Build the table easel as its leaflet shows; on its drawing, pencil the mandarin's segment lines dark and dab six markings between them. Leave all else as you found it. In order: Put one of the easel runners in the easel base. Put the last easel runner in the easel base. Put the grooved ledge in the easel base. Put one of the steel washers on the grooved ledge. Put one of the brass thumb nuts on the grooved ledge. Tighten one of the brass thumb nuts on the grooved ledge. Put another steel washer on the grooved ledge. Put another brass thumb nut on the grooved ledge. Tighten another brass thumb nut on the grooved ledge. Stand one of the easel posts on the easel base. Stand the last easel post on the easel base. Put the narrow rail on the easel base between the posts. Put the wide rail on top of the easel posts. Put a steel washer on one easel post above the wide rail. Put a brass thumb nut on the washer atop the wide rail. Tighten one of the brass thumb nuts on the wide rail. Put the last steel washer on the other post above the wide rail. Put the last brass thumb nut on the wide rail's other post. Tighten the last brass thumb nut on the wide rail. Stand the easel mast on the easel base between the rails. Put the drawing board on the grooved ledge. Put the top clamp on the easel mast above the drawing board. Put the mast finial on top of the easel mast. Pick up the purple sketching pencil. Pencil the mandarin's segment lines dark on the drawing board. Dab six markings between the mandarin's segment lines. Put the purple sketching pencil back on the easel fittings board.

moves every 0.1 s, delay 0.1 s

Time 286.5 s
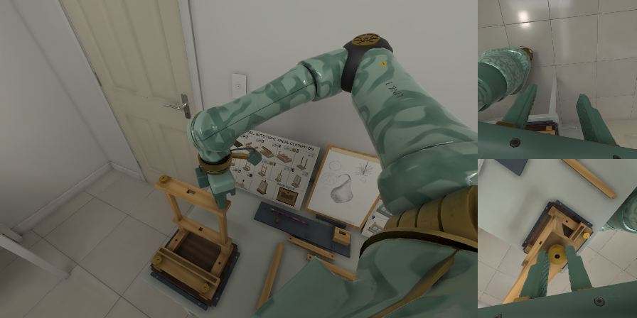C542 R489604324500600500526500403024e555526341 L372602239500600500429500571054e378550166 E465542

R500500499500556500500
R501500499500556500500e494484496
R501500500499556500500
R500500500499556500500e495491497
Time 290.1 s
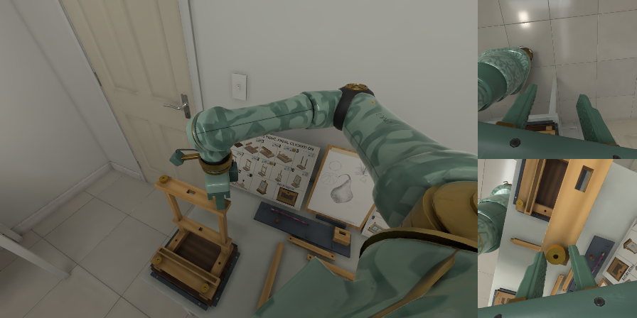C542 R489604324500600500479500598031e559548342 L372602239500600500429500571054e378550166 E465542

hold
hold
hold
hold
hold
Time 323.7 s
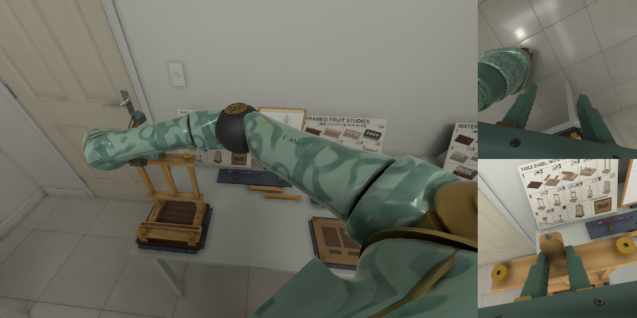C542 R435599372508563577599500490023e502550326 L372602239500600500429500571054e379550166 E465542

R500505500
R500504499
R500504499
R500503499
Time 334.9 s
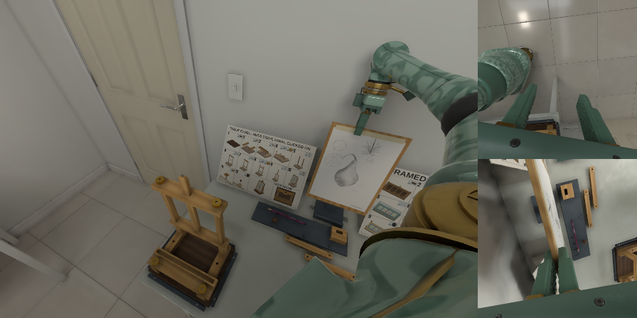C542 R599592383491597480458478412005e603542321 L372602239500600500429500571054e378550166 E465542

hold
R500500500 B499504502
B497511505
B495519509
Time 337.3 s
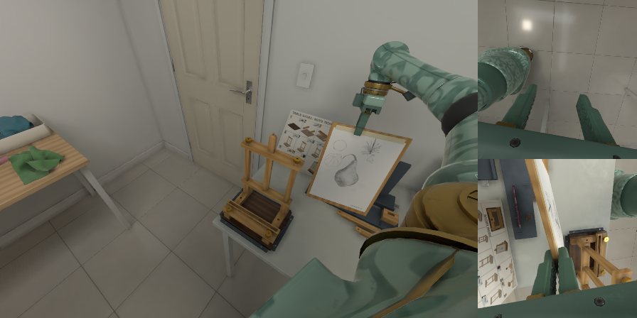C542 R599592383491598480458478412005e604542322 L372602239500600500429500571054e378550166 E465542

hold
R493499486
R484499471500501500500
R478498458500502500500
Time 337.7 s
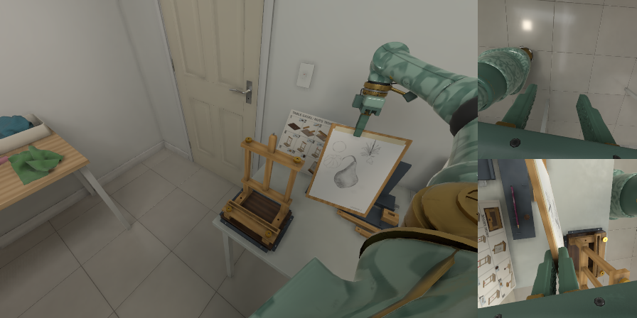C542 R596592379491598480458478412005e605542319 L372602238500600500429500571054e378550166 E465542

R474498452499503501500
R473499450498502501500
R473500450498502500500
R473500451498502500500
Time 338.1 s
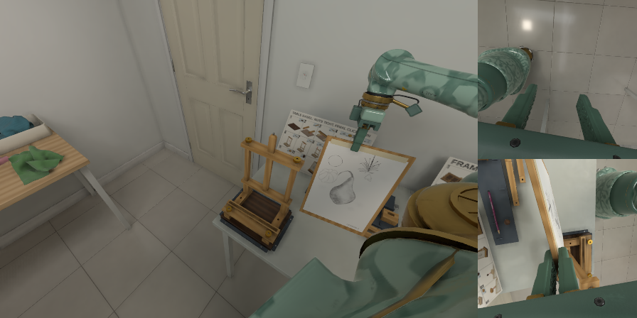C542 R586593360490598481455478413005e617537305 L372602239500600500429500571054e378550166 E465542

R472499451498502501500e512494474
R470499452499502501500e510495476
R466500457499502501500e506498485
R459501473498503500500
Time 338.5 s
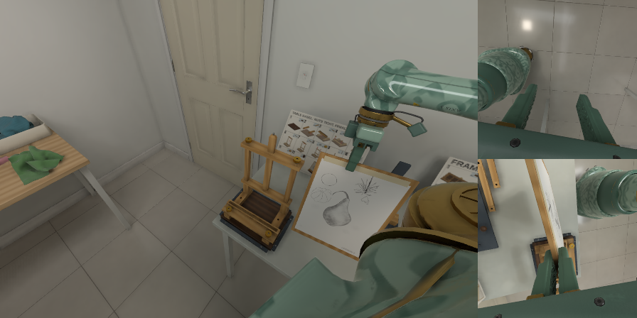C542 R574593340489598481452478415005e622534293 L372602239500600500429500571054e378550167 E465542

R452501493
R450501513499502501500
R452501527499502501500
R455501532500502501500
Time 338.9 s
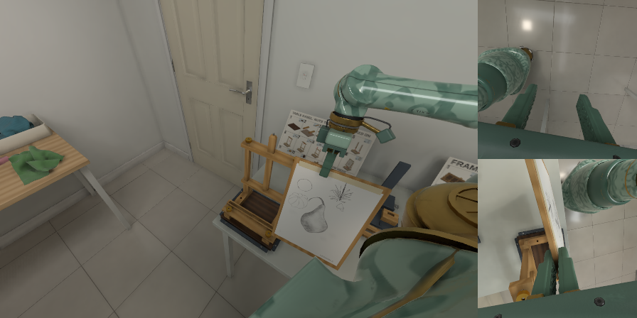C542 R554594339488597480449476417005e618536302 L372602239500600500429500571054e378550166 E465542

R455501533500503501500
R456501533
R455501534500502501500
R455501535500503501500
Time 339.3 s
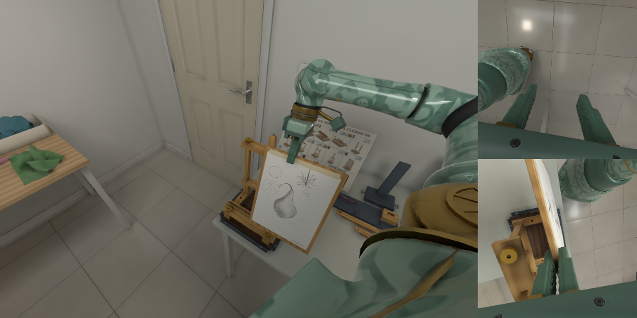C542 R535595353487597479447475419005e604544321 L372602239500600500429500571054e378550166 E465542

R457501536e456508530
R464505539500502500500
R472508540500502500500
R486511533
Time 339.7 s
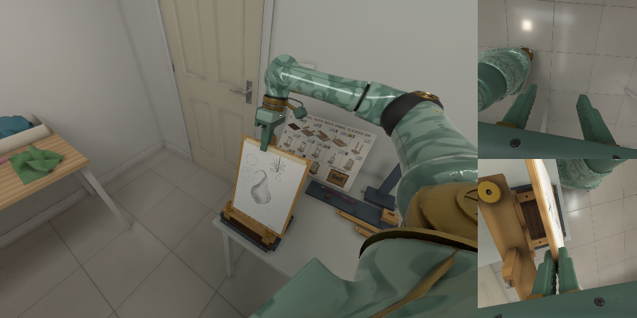C542 R519596369486597479445475421005e585548334 L372602239500600500429500571054e379550166 E465542

R499509524501501500500
R505505513
R504501505
R501500501
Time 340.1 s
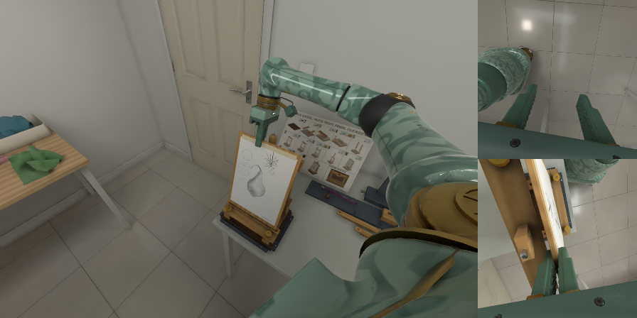C542 R517600378486597480444475421005e577550337 L372602239500600500429500571054e378550166 E465542

hold
hold
hold
hold
hold
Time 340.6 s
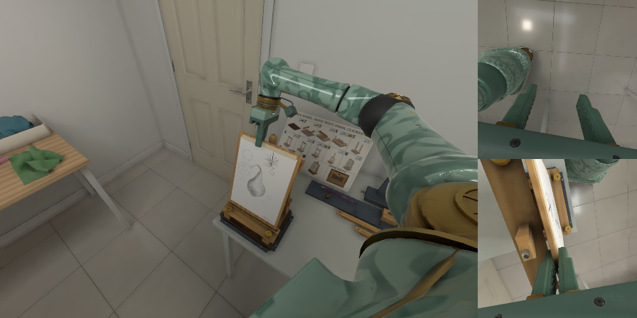C542 R517600378486597480444476421005e576550338 L372602239500600500429500571054e378550166 E465542

R500498499
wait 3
R502501501499500501500
R504503503498500501500
R504503502
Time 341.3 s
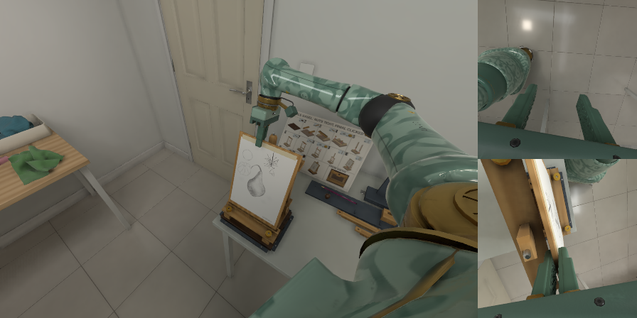C542 R518601378485597479444475421005e577551338 L372602239500600500429500571054e378550166 E465542

hold
R500499500
hold
hold
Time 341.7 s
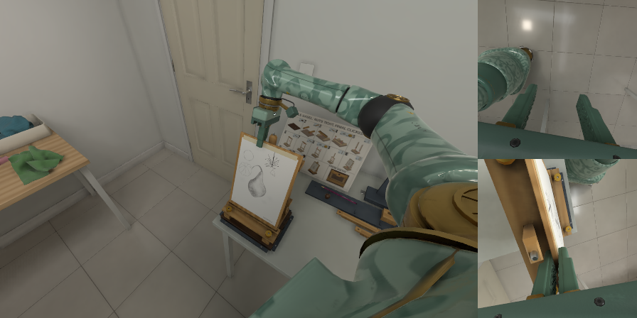C542 R518601379485597479444474421005e576551338 L372602239500600500429500571054e378550166 E465542

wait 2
R500500499
R500502499
R500503499499500499500
R501504499
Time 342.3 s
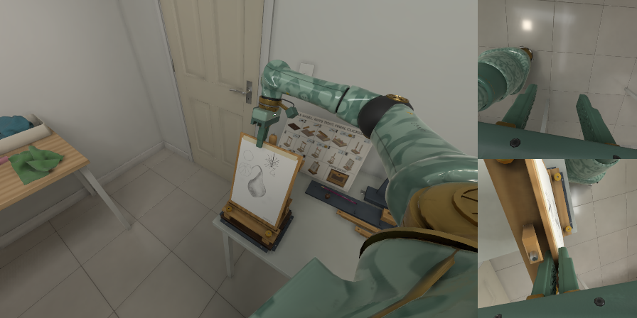C542 R518602379485597479444474421005e576551338 L372602239500600500429500571054e378550166 E465542

R500499499500500500500
hold
hold
R500499500
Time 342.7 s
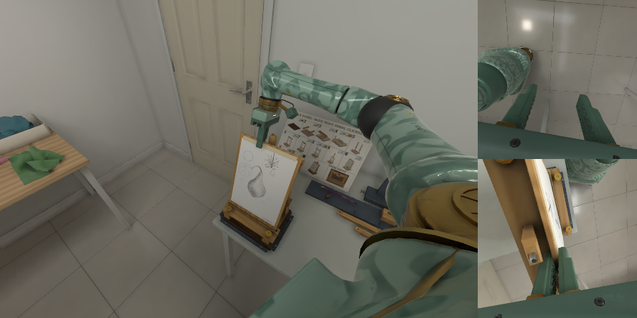C542 R518602379485597479444474421005e576551338 L372602239500600500429500571054e378550166 E465542

hold
hold
R499496499499500499500
R497492498500500498500
R497492498
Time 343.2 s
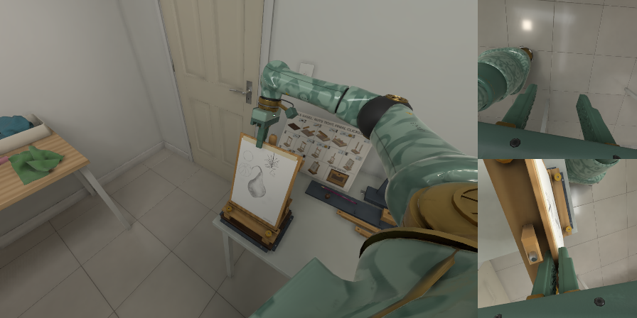C542 R518602379486597478443474422005e576551338 L372602239500600500429500571054e378550166 E465542

hold
R501498499499499500500
hold
hold
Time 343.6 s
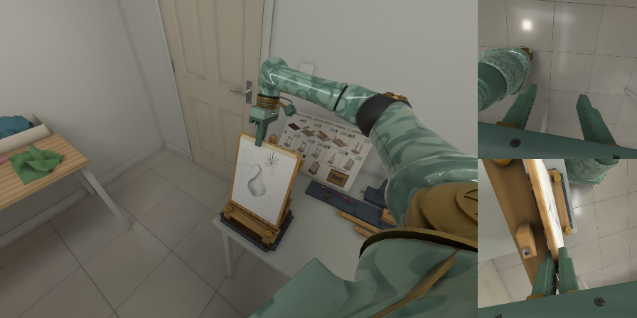C542 R517600378487597479444475421005e575550338 L372602239500600500429500571054e378550166 E465542

hold
R502501500500501501500
R504503500
R504503500
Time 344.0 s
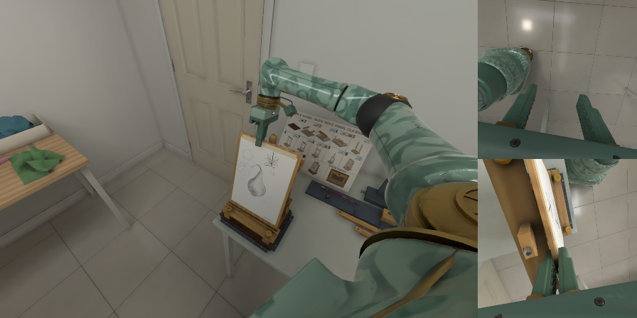C542 R518601379487597479444475421005e576550338 L372602239500600500429500571054e379550166 E465542

hold
hold
hold
R500499499500500501500
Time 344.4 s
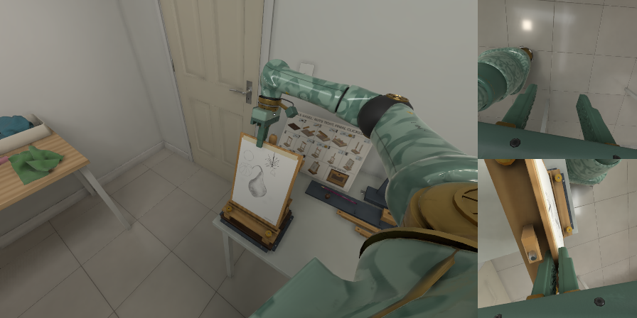C542 R518601379487597479443475421005e576551338 L372602239500600500429500571054e379550166 E465542

hold
hold
hold
hold
R500500500499500500500
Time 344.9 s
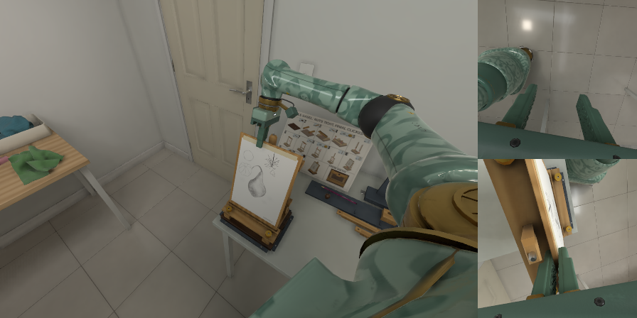C542 R518601379486597479444475421005e577551337 L372602239500600500429500571054e378550166 E465542

R500502500
R500503499
R501504499
R501505499
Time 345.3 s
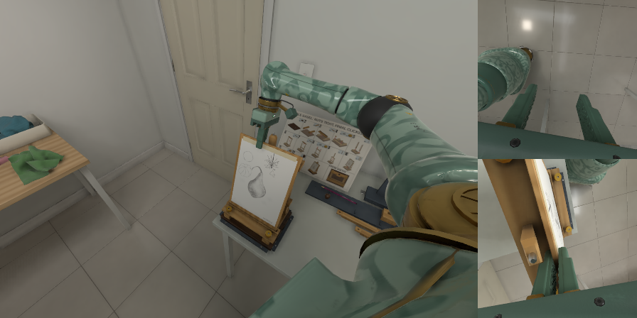C542 R518603379486597479444474421005e576551337 L372602239500600500429500571054e378550166 E465542

R501505499
R500504499
R500498500
hold
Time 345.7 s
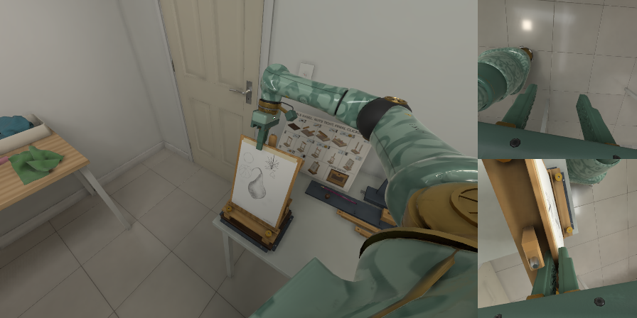C542 R518604379486597479444474421005e576552338 L372602239500600500429500571054e378550167 E465542

hold
hold
hold
R500500499500500500511
hold
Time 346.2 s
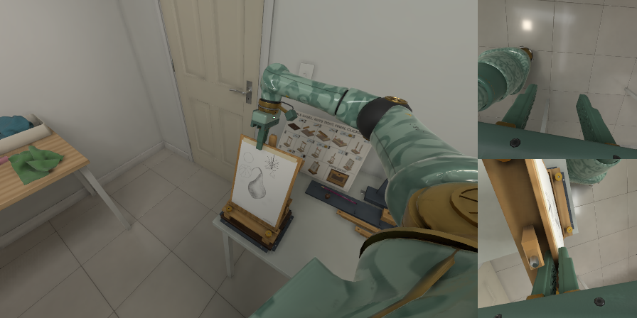C542 R518604379486597479444474421005e576552337 L372602239500600500429500571054e378550166 E465542

hold
hold
R501492502
R503473507
R500460516500500500516
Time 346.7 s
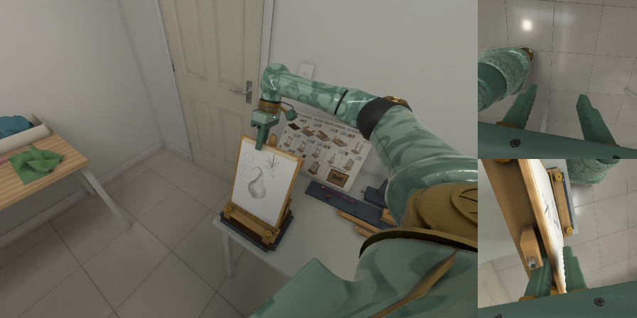C542 R518603379486597479444474421016e576552338 L372602239500600500429500571054e378550166 E465542

R490462527
R484469530500500500522
R488473519
R500474500501500500515
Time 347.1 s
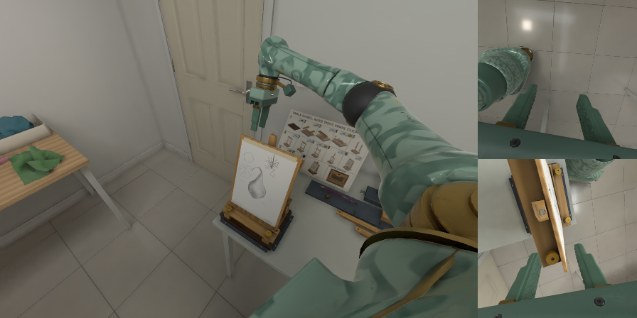C542 R515588389485597478444474422048e565545341 L372602239500600500429500571054e378550166 E465542

R516478479
R522484470
R515492479
hold
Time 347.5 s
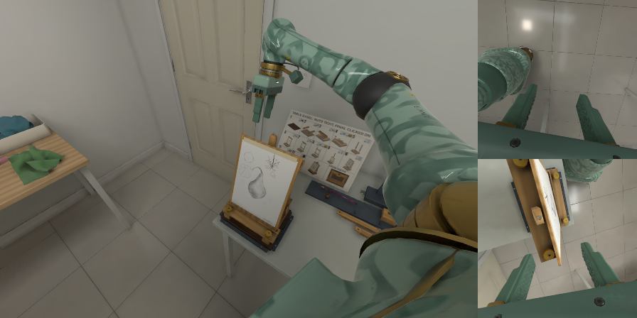C542 R519578383485597480444475421063e572541340 L372602239500600500429500571054e378550167 E465542

hold
hold
hold
hold
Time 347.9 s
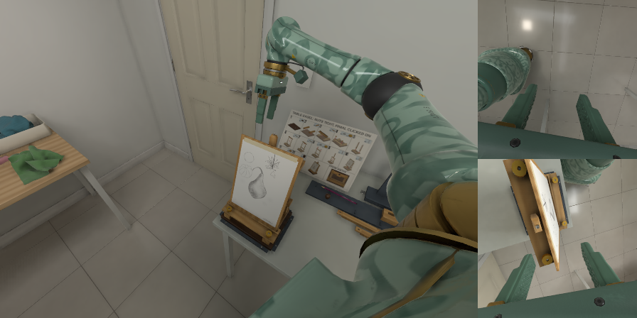C542 R520578382485597479444474421063e575541339 L372602239500600500429500571054e379550166 E465542

R502500499
hold
hold
hold
